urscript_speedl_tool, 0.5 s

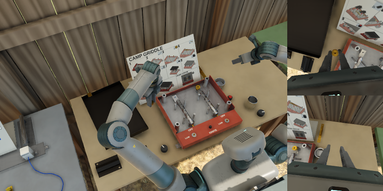R 479 1048 961, -21 82 53, 93 0 37, 39. L -13 1090 723, -1 100 0, 60 1 80, 25. Base. Camera 1239, -4 82 58, 100 5 0

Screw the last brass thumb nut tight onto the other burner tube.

speedl(in_tool([0.000, 0.002, 0.000, 0.00, 0.00, 0.00]), a=5) # right
rq_move(176) # right
speedl(in_tool([-0.095, 0.197, 0.061, 0.00, -0.01, -0.93]), a=5) # left
rq_move(216) # left
set_base([0.000, 0.000, 0.000])
